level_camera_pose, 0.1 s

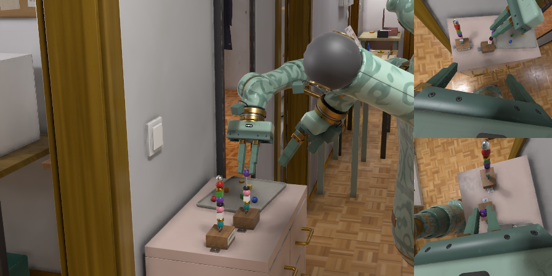R 87 470 1427, -14 88 -45, -95 0 31, 17. L 199 394 1303, -43 83 37, 66 0 75, 110. Camera 617, -1 26 97, 100 2 0
R522617607486588455405500531017 L550599576457583537566500575110

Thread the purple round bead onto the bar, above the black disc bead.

R522623607485588455405499532012
